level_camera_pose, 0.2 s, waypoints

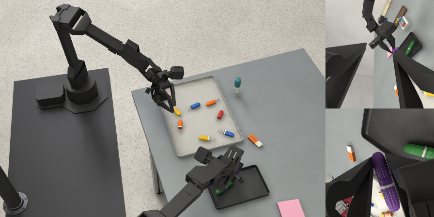R 196 1341 768, 38 82 42, -47 56 -68, 17. L -14 1196 939, 49 14 -86, -17 98 6, 38. Camera 1433, -3 79 61, 100 4 0
R549835442538582542453556432017 L497799485549514414483598506038

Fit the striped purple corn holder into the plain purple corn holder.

R551838441537585537483545412012
